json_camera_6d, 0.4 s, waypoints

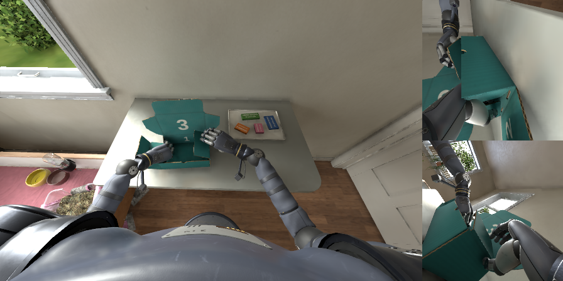R -18 2 643, -64 -20 74, -64 -39 -66, 43, tips 14 18 124, 21 76 125, 4 76 125, -12 76 122, -27 78 109. L -220 44 705, -13 -31 94, -99 13 -9, 0, tips 10 -38 124, 19 -51 126, 4 -51 125, -12 -50 121, -28 -49 109. Base. Head 5 56. Camera 1483, 0 -56 -83
{"right": {"position": [-0.018, 0.002, 0.643], "rotation": [-0.420, 0.899, -0.127, -0.639, -0.392, -0.662], "gripper": 0.043, "thumb": [0.014, 0.018, 0.124], "index": [0.021, 0.076, 0.125], "middle": [0.004, 0.076, 0.125], "ring": [-0.012, 0.076, 0.122], "little": [-0.027, 0.078, 0.109]}, "left": {"position": [-0.220, 0.044, 0.705], "rotation": [0.097, 0.941, 0.323, -0.986, 0.134, -0.094], "gripper": 0.000, "thumb": [0.010, -0.038, 0.124], "index": [0.019, -0.051, 0.126], "middle": [0.004, -0.051, 0.125], "ring": [-0.012, -0.050, 0.121], "little": [-0.028, -0.049, 0.109]}, "base": [0.000, 0.000, 0.000], "head": [0.084, 0.984]}

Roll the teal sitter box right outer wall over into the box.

{"right": {"position": [-0.022, 0.003, 0.651], "rotation": [-0.376, 0.924, -0.074, -0.727, -0.343, -0.595], "gripper": 0.030, "thumb": [0.015, 0.020, 0.124], "index": [0.021, 0.065, 0.125], "middle": [0.004, 0.065, 0.125], "ring": [-0.012, 0.065, 0.122], "little": [-0.027, 0.068, 0.109]}, "left": {"position": [-0.221, 0.051, 0.718], "rotation": [0.095, 0.932, 0.350, -0.988, 0.133, -0.085], "gripper": 0.000, "thumb": [0.018, -0.061, 0.115], "index": [0.020, -0.037, 0.120], "middle": [0.004, -0.047, 0.122], "ring": [-0.012, -0.048, 0.120], "little": [-0.027, -0.049, 0.109]}, "base": [0.000, 0.000, 0.000], "head": [0.085, 0.983]}
